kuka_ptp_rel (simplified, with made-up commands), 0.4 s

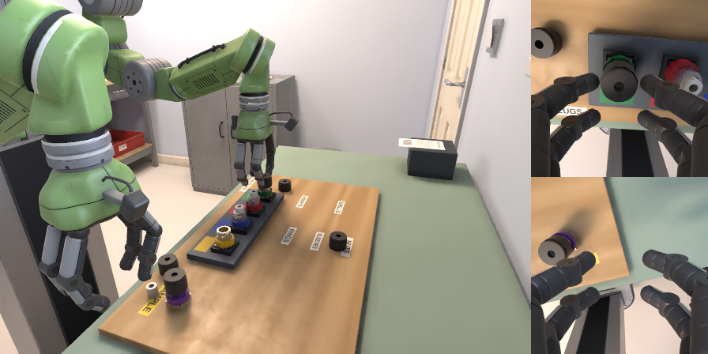R joints 12 -34 96 49 123 144 -145, 444 -272 108, 0 0 -100, -24 -97 0, 40, tips 18 -28 147, 18 28 147, -18 28 147, -18 -28 146. L joints -11 -26 87 47 53 -139 157, 467 121 79, 0 0 -100, 5 -100 0, 35, tips 19 25 147, 18 -25 147, -18 -25 146, -18 26 146. Torso joints 734. Base. Camera 729 -501 374, -33 85 -40, 94 35 -2

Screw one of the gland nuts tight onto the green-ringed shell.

R: PTP_REL {A1 -0.01, A2 0.08, A3 -0.04, A4 -0.06, A5 0.00, A6 0.00, A7 0.01}
R: GRIP(39.6)
L: PTP_REL {A1 0.01, A2 0.06, A3 -0.01, A4 -0.09, A5 -0.02, A6 0.04, A7 -0.04}
L: GRIP(11.9)
L: SET_thumb({thumb_x 0.0, thumb_y -5.6, thumb_z -2.1})
L: SET_index({index_x 0.0, index_y 9.2, index_z -3.4})
L: SET_middle({middle_x 0.0, middle_y 7.3, middle_z -2.3})
L: SET_ring({ring_x 0.0, ring_y -7.4, ring_z -2.4})
